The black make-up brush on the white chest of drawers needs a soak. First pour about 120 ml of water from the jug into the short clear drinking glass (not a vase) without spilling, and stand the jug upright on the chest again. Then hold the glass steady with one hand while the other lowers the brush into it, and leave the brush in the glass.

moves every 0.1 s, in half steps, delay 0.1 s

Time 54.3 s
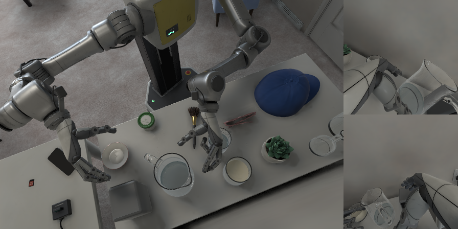C564 R438632284575566497495500400104t508484629i525618632m506619632r489619628e348642365 L495661289434551445431487571092t510502634i525395637m507393636r489457571e561663403

L499496531493522489500t502490500m500511500
L498494539490528484500t502490500i500505499m500511500
L495492543489534482500t502490500i500507500m500511500
L495492543491536483500t502489500i500510500m500511500
L497492543491536483500t502490500i500511500m500511500e547464517
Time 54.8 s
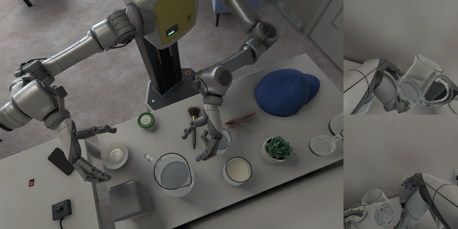C564 R438632284575566497495500400104t508484629i525618632m506619632r489619628e348642365 L494661298429556457450502586062t513486634i525406636m507410636r489457571e571662408

L497492543491536483500t501491500i500510500m500511500
L497494543489536482500t501491500i500510500m500511500
L495496536489536482500t500498500i500510500m500506500
L498498529491534483500t500498500i500505500m500504500
L498502520491534481500t500498500i500506500
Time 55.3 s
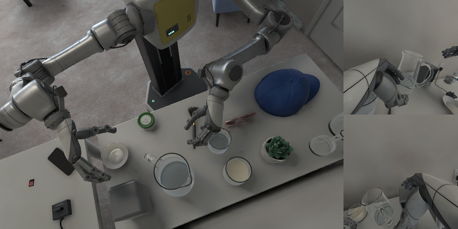C564 R438632284575566497495500400104t508484629i525618632m506619632r489619628e348642365 L493661308428565474479516597039t514477634i525421636m507423636r489457571e581652412

L497504516491536481500t500496499i500502499m500504499
L498506514491536481500t501487498i500507499m500507498r500500497
L500506513491536483500t500499500i500501500m500500499r501500500e503406497
L500506513489534482500m500497501r500500501
L501504511489534482500m500496501r500500502
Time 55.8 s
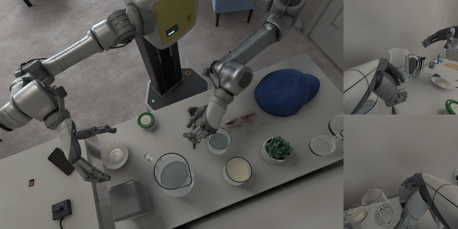C564 R438632284575566497495500400104t508484629i525618632m506619632r489619628e348642365 L493663311434574490513525596030t515472634i525425635m507426635r489457571e584632412

L499506510489534480500
L496504511489534480500
L495508515491534481500
L497508516491536481500
L498506514491536481500
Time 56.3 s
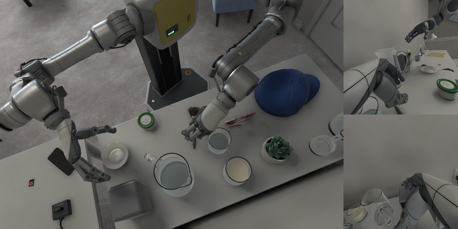C564 R438632284575566497495500400104t508484629i525618632m506619632r489619628e348642365 L493666314446584501545528585033t515474634i525425636m507424635r489457571e580630409

L494506513489536482500
L494508513489534482500
L496508511489534480500
L499508510489534480500
L500510508491534481500
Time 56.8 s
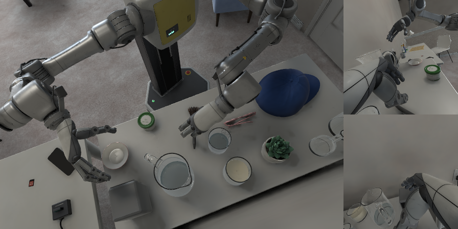C564 R438632284575566497495500400104t508484629i525618632m506619632r489619628e348642365 L492669316462592507573525564033t515474634i525425636m507424635r489457571e573635404

L503512505491534481500
L502510501489536482500
L502510499489536482500
L504512499489534480500e446488473
L504514499489534480500e443482474
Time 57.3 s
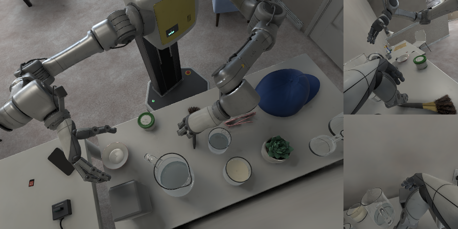C564 R438632284575566497495500400104t508484629i525618632m506619632r489619628e348642365 L494673316482598507593515533033t515474634i525425636m507424635r489457571e562634399

L504512499489534480500
L504512501491534481500
L504514501491532481500e439478481
L504510501491530483500e444472485
L504508501492526485500e449472491
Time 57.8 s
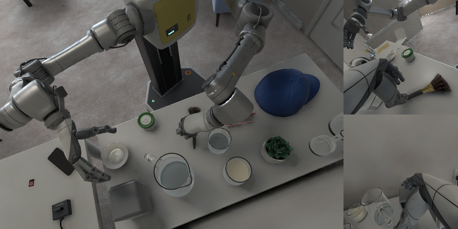C564 R438632284575566497495500400104t508484629i525618632m506619632r489619628e348642365 L496676315498600503600502507033t515474634i525425636m507424635r489457571e549629394

L501504502495518490500e458478493
L501502504495512494500
L501500504
hold
hold
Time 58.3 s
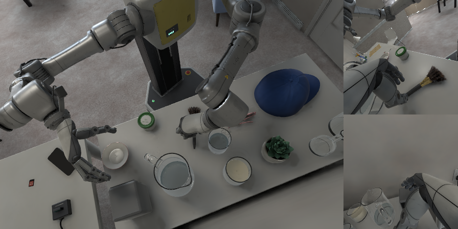C564 R438632284575566497495500400104t508484629i525618632m506619632r489619628e348642365 L496677314503600500600497497033t515474634i525425636m507424635r489457571e545626394

Lt500499500i500501500
L501504504m500501500e488494498
L501510504e485492495
L501518504e485500495
L499526504500502500500e481512494
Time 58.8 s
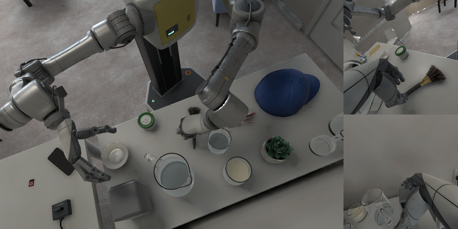C564 R438632284575566497495500400104t508484629i525618632m506619632r489619628e348642365 L496680314503600500600497497032t515473634i525425636m507425635r489457571e545625394

L499534504
L499534504
L501530504
L501522504
L501516504
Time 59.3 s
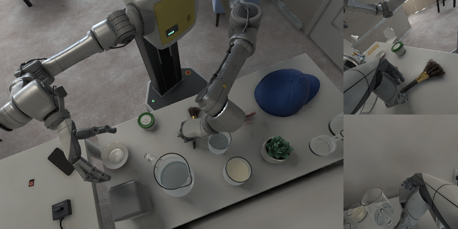C564 R438632284575566497495500400104t508484629i525618632m506619632r489619628e348642365 L496688314502600500600498496031t515473634i525425636m507425635r489457571e544630393

L501510504
L501506504
hold
hold
hold
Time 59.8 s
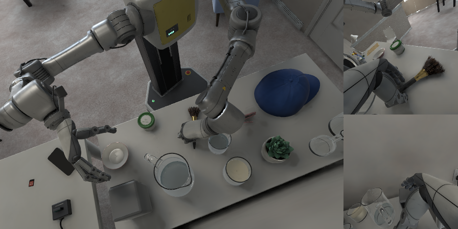C564 R438632284575566497495500400104t508484629i525618632m506619632r489619628e348642365 L496690314502600500600498496031t515473634i525426635m507425635r489457571e544631393

Lt500497500i500504500m500503500
Lt501496500i500505500m500505500
Li500505500m500505500
Lt501496500i500505500m500505500
Li500505500m500505500
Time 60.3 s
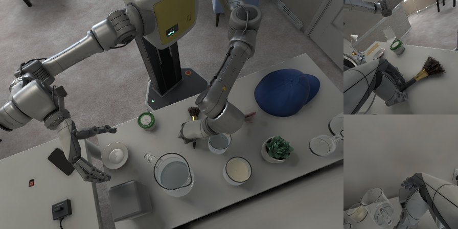C564 R438632284575566497495500400104t508484629i525618632m506619632r489619628e348642365 L496690314502600500600498496022t515469634i525431636m507431635r489457571e544631393

Lt500497500i500506500m500505500
Lt500497500i500506500m500505500
Lt501496500i500506500m500505500
Li500506500m500505500
Lt500501500i500503500m500505500
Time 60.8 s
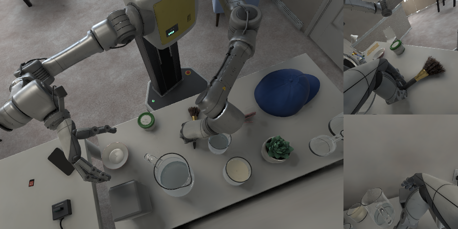C564 R438632284575566497495500400104t508484629i525618632m506619632r489619628e348642365 L496690314502600500600498496011t516465634i526438636m507438636r489457571e544631393

L500500506t500499500m500501500
Lt501492498i499504498m500502498r500500499
Lt502486496i499506497m500503497r500500497
Lt502483495i499507497m500505497
Lt501485495r500500497
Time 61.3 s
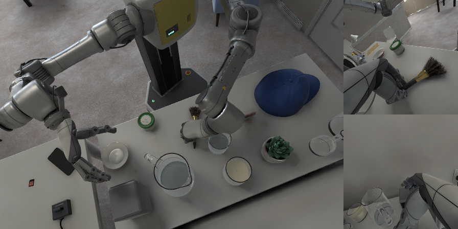C564 R438632284575566497495500400104t508484629i525618632m506619632r489619628e348642365 L496690314502600500600498496008t516464634i526440635m507439635r489456569e544631393

Lt501486496m499506498r500500497
Lt501486496r500500497
Lt501486496r500500497
Lt501486496r500499497
R501498509t500502502i500495503m500496502r500497502 L499498504t501486495r500499497
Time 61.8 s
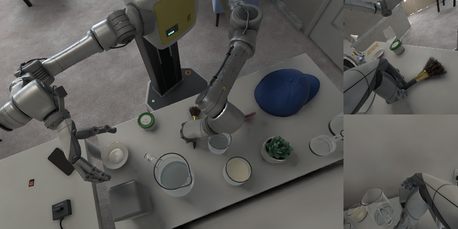C564 R438632284575566497495500400104t508484629i525618632m506619632r489619628e348642365 L496690314502600500600497496008t516464634i526440635m506440635r489456565e544631393

R505498518t501506504i500493503m500493503r500493503 L499496504t501486495r500499497
R508500534498502499500t501509504i500493503m500495503r500490503 L501488504t501486495i498508497r500499497
R515500553499502498500t501505502i500495501m500495501r500495502 L501478504t501486496
R520502571499502496500t501505501m500495500r500497501 L501464504498500499500t501486496r500499499
R524504585499502496500t500502500i500497500r500498500 L501450504496500499500t501486496r500499499
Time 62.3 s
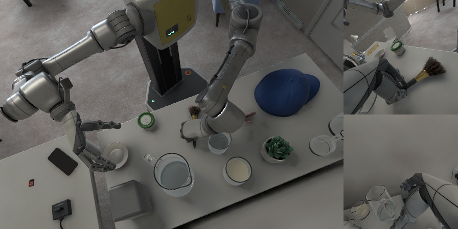C564 R441633294576565495494500400102t509492633i524609635m506611635r489611631e346645369 L496686314503600500600497496008t516464634i526440635m506440635r489455561e544629393

R527506590499504496500e487518529 L505434504492498498500t501486496e508454507
R531508591499504496500t500501500e488514526 L508424500486494498500t501486495e524440511
R537512583500502494500e492510519 L513418498478492497500t501486495e540438519
R547518573500502494500 L516416495471490498500t501486495e549438525
R557528559502502494500 L519418493468490496500t501486496
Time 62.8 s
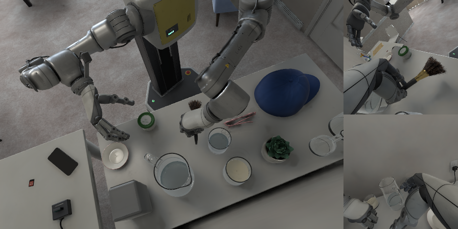C564 R450636314579561491490499401098t509494633i524608635m506608635r489609631e343648374 L498668312506599485600494502008t516464634i526440635m506440635r489454560e554615398

R567536548500504494500 L517422493466490496500t501486496
R572540537500504494500 L517428493466488496500t501486496
R576540532500504494500 L517436493465488498500t501486496e539446537
R575540521500504494500 L517442493463488497500t501486496
R573542508498504493500 L519446493464488495500t501486496
